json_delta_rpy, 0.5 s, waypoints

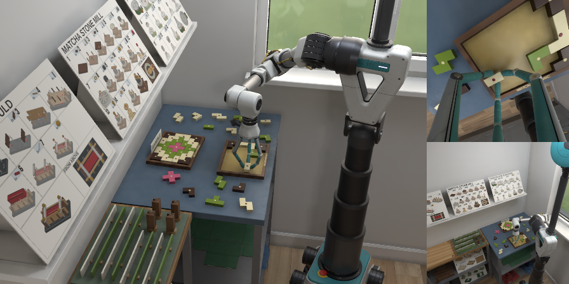R 144 -412 914, 0 0 -100, -74 67 0, 24, tips 0 -19 199, 15 8 199, -17 9 199. Base. Camera 1787 285 2198, -74 -39 -55, -46 89 0

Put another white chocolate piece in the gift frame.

{"arm": {"position": {"x": 0.1, "y": 0.3, "z": -10.5}, "grip": 0.05, "thumb": {"thumb_x": 0.0, "thumb_y": 2.2, "thumb_z": -0.6}, "index": {"index_x": -1.6, "index_y": -1.8, "index_z": -0.4}, "middle": {"middle_x": 3.3, "middle_y": -3.3, "middle_z": -0.5}}, "base": {"forward": -0.1, "left": -0.1, "turn_left": 0.0}}
